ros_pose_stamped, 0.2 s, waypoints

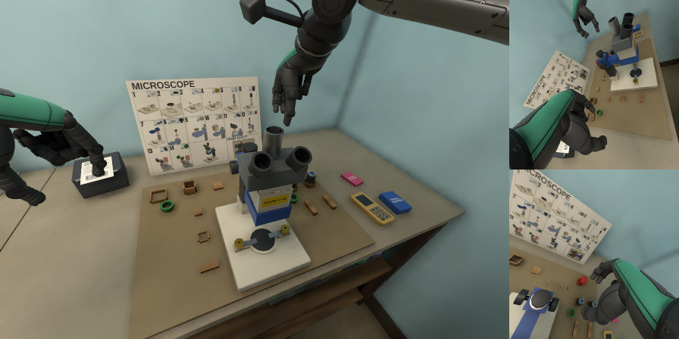R 563 -191 289, 0 0 -100, 99 -12 0, 54, tips 15 12 124, 24 81 125, 6 81 125, -10 40 66, -21 39 60. L 430 162 262, 0 1 -100, -66 75 0, 34, tips 15 -13 124, 15 -80 126, 6 -44 74, -10 -40 66, -21 -39 59. Base. Head -14 26. Camera 182 -23 442, 76 -22 -61, -24 -97 5
right_pose: {position: {x: 0.5630, y: -0.1908, z: 0.2888}, orientation: {x: -0.750, y: -0.662, z: -0.003, w: 0.000}}
right_gripper: {position: 0.0540}
right_thumb: {thumb_x: 0.0153, thumb_y: 0.0121, thumb_z: 0.1239}
right_index: {index_x: 0.0235, index_y: 0.0813, index_z: 0.1252}
right_middle: {middle_x: 0.0060, middle_y: 0.0809, middle_z: 0.1248}
right_ring: {ring_x: -0.0098, ring_y: 0.0399, ring_z: 0.0656}
right_little: {little_x: -0.0213, little_y: 0.0389, little_z: 0.0595}
left_pose: {position: {x: 0.4298, y: 0.1625, z: 0.2621}, orientation: {x: -0.355, y: 0.935, z: 0.003, w: 0.004}}
left_gripper: {position: 0.0342}
left_thumb: {thumb_x: 0.0153, thumb_y: -0.0129, thumb_z: 0.1241}
left_index: {index_x: 0.0148, index_y: -0.0805, index_z: 0.1256}
left_middle: {middle_x: 0.0061, middle_y: -0.0437, middle_z: 0.0741}
left_ring: {ring_x: -0.0101, ring_y: -0.0401, ring_z: 0.0661}
left_little: {little_x: -0.0211, little_y: -0.0391, little_z: 0.0593}
base: {forward: 0.0000, left: 0.0000, turn_left: 0.000}
head: {pan: -0.250, tilt: 0.452}

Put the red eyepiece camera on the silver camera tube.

right_pose: {position: {x: 0.6455, y: -0.2320, z: 0.2088}, orientation: {x: -0.637, y: -0.771, z: -0.002, w: -0.004}}
right_gripper: {position: 0.0535}
right_thumb: {thumb_x: 0.0154, thumb_y: 0.0121, thumb_z: 0.1239}
right_index: {index_x: 0.0235, index_y: 0.0814, index_z: 0.1252}
right_ring: {ring_x: -0.0099, ring_y: 0.0401, ring_z: 0.0654}
right_little: {little_x: -0.0211, little_y: 0.0389, little_z: 0.0591}
left_pose: {position: {x: 0.4301, y: 0.1626, z: 0.2621}, orientation: {x: -0.355, y: 0.935, z: 0.004, w: 0.003}}
left_gripper: {position: 0.0343}
left_thumb: {thumb_x: 0.0154, thumb_y: -0.0128, thumb_z: 0.1241}
left_index: {index_x: 0.0148, index_y: -0.0806, index_z: 0.1256}
left_middle: {middle_x: 0.0061, middle_y: -0.0437, middle_z: 0.0737}
left_ring: {ring_x: -0.0102, ring_y: -0.0403, ring_z: 0.0653}
left_little: {little_x: -0.0208, little_y: -0.0393, little_z: 0.0589}
base: {forward: -0.0002, left: -0.0002, turn_left: 0.001}
head: {pan: -0.249, tilt: 0.453}
